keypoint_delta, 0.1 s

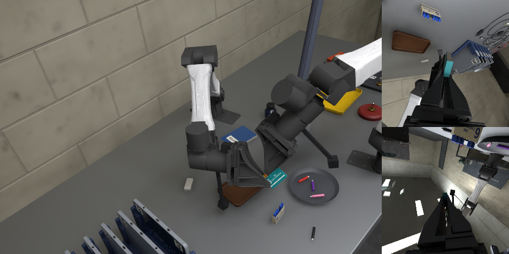R 96 653 572, 94 -3 -34, 32 40 86, 9. L 107 619 584, -69 72 -10, -32 -42 -85, 6. Camera 792, -8 62 78, 99 14 0

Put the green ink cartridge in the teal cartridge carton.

R500500500502502504499498497 L499501499496495489506507514
